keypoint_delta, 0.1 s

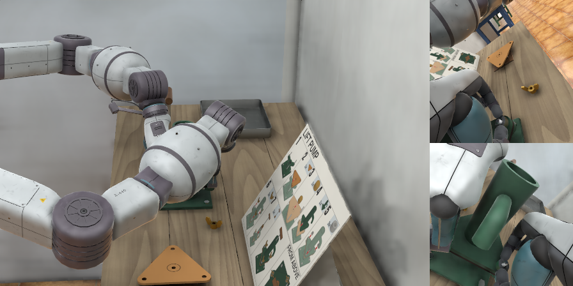R 0 878 1633, 1 100 5, -5 -5 100, 8, tips 24 36 134, 27 74 135, 9 54 86. L -123 876 1617, 11 99 0, -32 4 95, 7, tips 24 -36 133, 27 -73 135, 9 -54 87. Base. Camera 944, 0 43 90, 100 -1 0

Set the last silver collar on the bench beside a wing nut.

R500499500500500508500500492t500503499i500497499m500500496 L500500500502500493498500506t500496499i500503499m500500496 B500500500
